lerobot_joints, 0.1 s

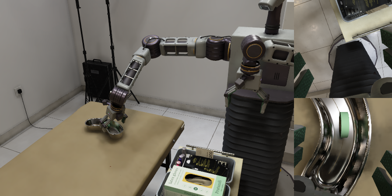R joints 87 88 -106 92 67 -84 123, 426 -704 776, -17 -39 -90, -92 40 0, 112. L joints 104 19 -84 92 -76 100 -105, 507 -31 1064, 0 0 -100, 0 -100 0, 112. Torso joints 257. Camera 1483 61 1596, -79 -41 -46, -44 90 -4
{"right_j1.pos": 86.9, "right_j2.pos": 88.0, "right_j3.pos": -106.1, "right_j4.pos": 92.0, "right_j5.pos": 66.8, "right_j6.pos": -83.6, "right_j7.pos": 122.9, "right_grip.pos": 100, "left_j1.pos": 104.0, "left_j2.pos": 19.2, "left_j3.pos": -83.5, "left_j4.pos": 92.4, "left_j5.pos": -76.2, "left_j6.pos": 100.3, "left_j7.pos": -104.9, "left_grip.pos": 100, "t1.pos": 256.7}

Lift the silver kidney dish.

{"right_j1.pos": 85.2, "right_j2.pos": 87.4, "right_j3.pos": -106.7, "right_j4.pos": 90.8, "right_j5.pos": 66.7, "right_j6.pos": -81.1, "right_j7.pos": 123.1, "right_grip.pos": 100, "left_j1.pos": 104.0, "left_j2.pos": 19.2, "left_j3.pos": -83.5, "left_j4.pos": 92.4, "left_j5.pos": -76.2, "left_j6.pos": 100.3, "left_j7.pos": -104.9, "left_grip.pos": 100, "t1.pos": 256.7}
